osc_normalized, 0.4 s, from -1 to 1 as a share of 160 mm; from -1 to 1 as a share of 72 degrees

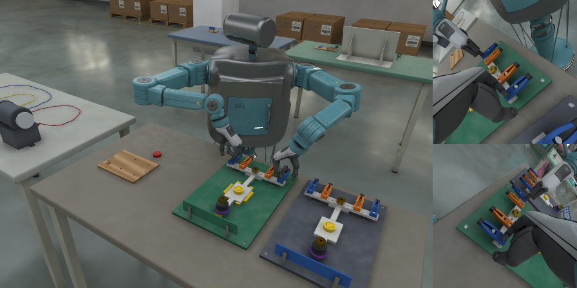R 418 -92 61, -10 -18 -98, 51 83 -21, 17, tips 15 23 124, 16 67 124, 6 43 74. L 545 118 63, 12 18 -98, 52 83 22, 17, tips 15 -23 124, 15 -67 124, 6 -43 74. Base. Camera 1489 -114 748, -86 -2 -51, -4 100 2

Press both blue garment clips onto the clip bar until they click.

[0.000, -0.001, -0.041, 0.000, 0.000, 0.000, 0.59, 0.000, 0.000, 0.000, -0.003, 0.010, 0.006, 0.000, 0.000, 0.000, -0.002, 0.000, -0.047, 0.002, -0.005, -0.001, 0.58, 0.000, 0.000, 0.000, -0.004, -0.023, 0.004, 0.000, 0.000, 0.000, 0.000, 0.000, 0.000]
